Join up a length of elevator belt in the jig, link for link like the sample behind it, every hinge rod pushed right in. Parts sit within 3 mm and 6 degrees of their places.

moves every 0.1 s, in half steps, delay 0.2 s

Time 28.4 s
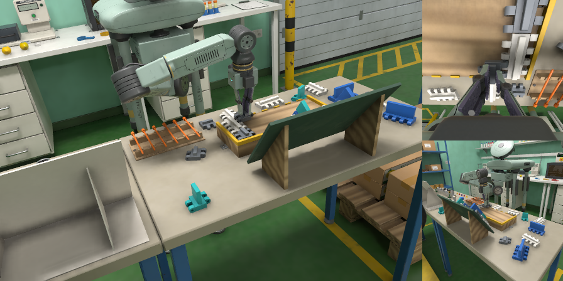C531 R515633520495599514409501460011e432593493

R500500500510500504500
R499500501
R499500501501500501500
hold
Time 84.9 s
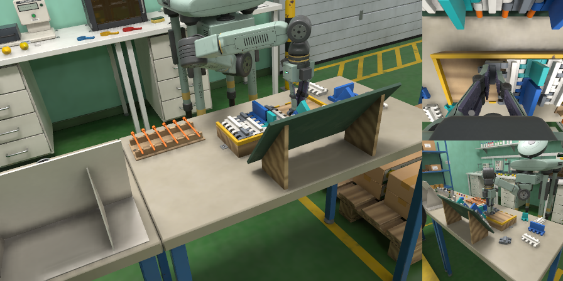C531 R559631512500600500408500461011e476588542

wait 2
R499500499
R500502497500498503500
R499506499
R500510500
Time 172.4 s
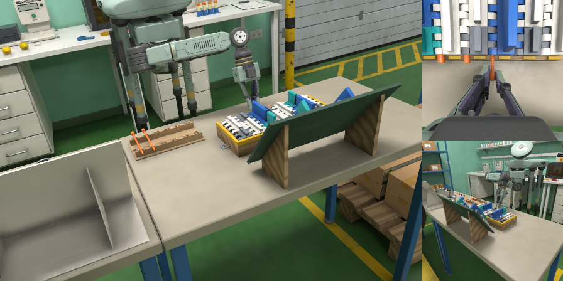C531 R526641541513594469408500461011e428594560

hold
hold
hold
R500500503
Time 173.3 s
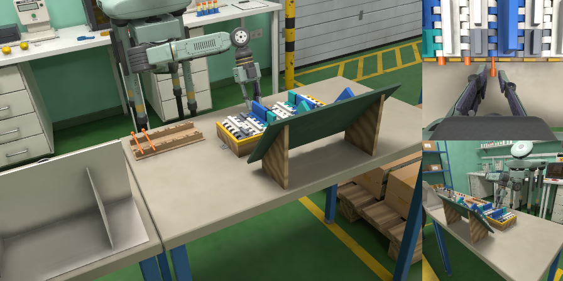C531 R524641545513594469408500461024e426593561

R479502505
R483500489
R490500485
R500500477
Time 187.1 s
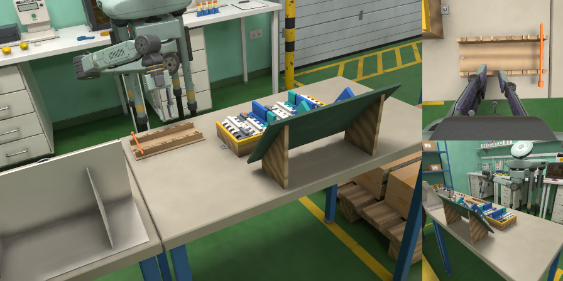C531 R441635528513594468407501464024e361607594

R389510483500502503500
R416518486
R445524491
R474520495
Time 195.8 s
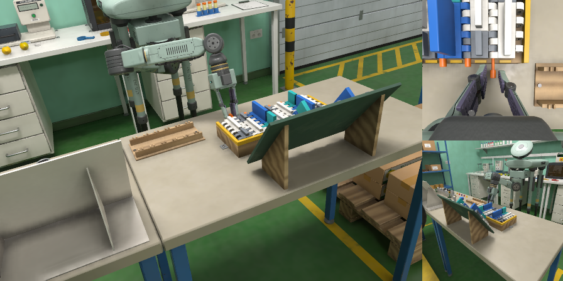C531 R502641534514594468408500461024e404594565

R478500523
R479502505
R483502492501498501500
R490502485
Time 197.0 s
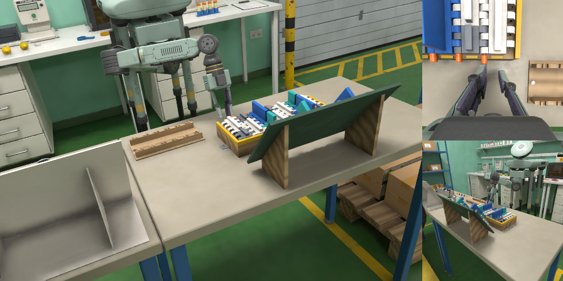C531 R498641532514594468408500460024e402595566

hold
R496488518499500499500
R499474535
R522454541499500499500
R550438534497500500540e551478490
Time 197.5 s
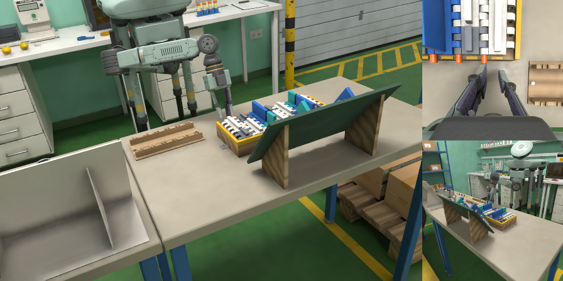C531 R498640534514593467408500460024e401594566

R570428528496500499540e572476486
R578422528496500499540e583482483
R578422528496500499540e589484485
R578424528496500499540e588476495
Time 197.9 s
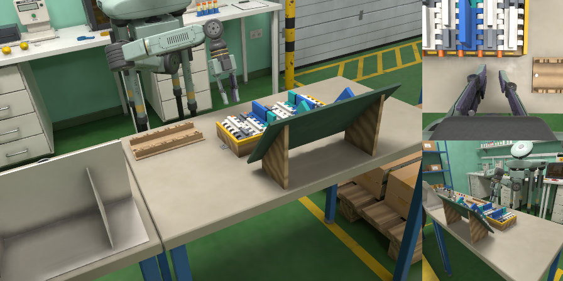C531 R509627541515593465408500460032e413589564

R580422527494500497540
R575424525494502497540
R563438521497500497540
R544456515497500497540
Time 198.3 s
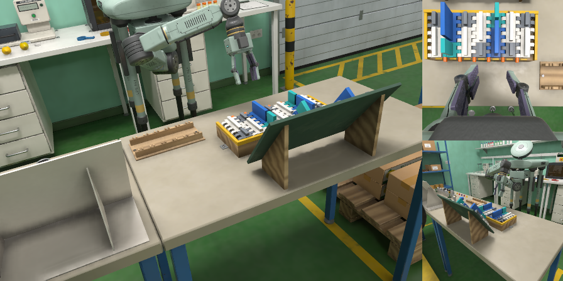C531 R525610547516591463408500460066e431582565

R524476507497500497540
hold
R501500499
R500500500500500500500
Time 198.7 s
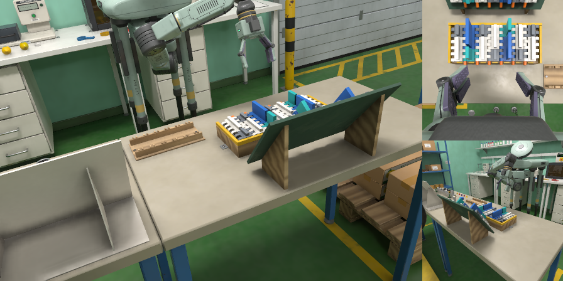C531 R533602549517591461408500461102e438578567

R500500500
hold
hold
hold
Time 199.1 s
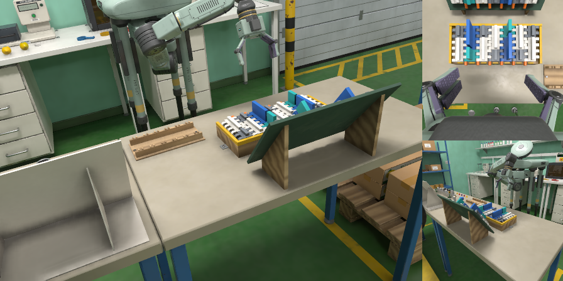C531 R533602549517591461408500461120e438578567

hold
hold
hold
hold
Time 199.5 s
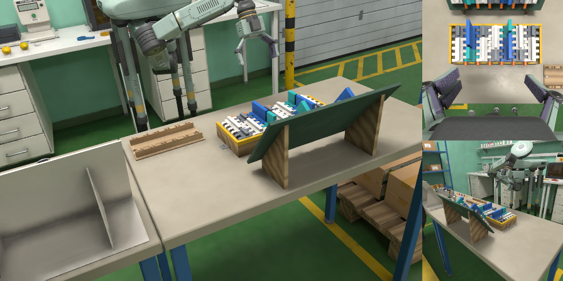C531 R533602549517591461408500461120e438578567

hold
hold
hold
hold
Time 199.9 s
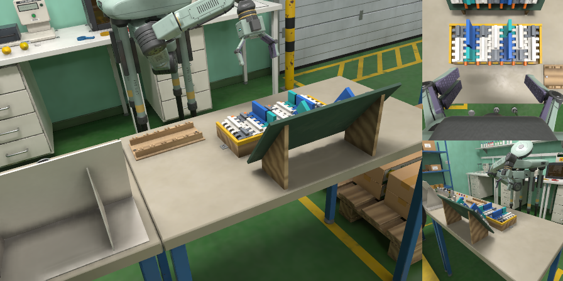C531 R533602549517591461408500461120e438578567

done
